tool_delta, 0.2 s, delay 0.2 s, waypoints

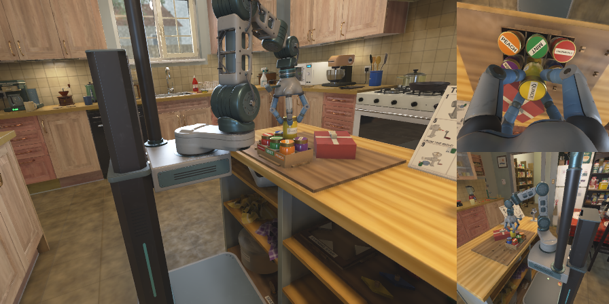R 228 200 944, 7 100 0, 22 -1 98, 45, tips 0 -32 157, 32 0 157, 0 32 157, -33 0 157. Base. Camera 365, -2 32 95, 100 6 0

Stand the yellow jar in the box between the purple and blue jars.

R503499554498496500486t500514494i477501490m500476489r522501491 B500500500
